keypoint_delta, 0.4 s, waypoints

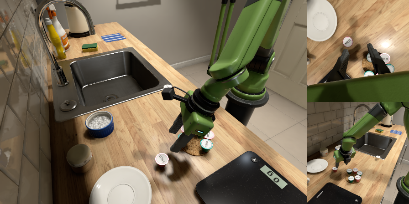R 48 388 299, -41 91 1, 2 0 100, 52. Camera 457, -1 64 77, 100 2 0

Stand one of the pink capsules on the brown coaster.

R466519475510499485486499483
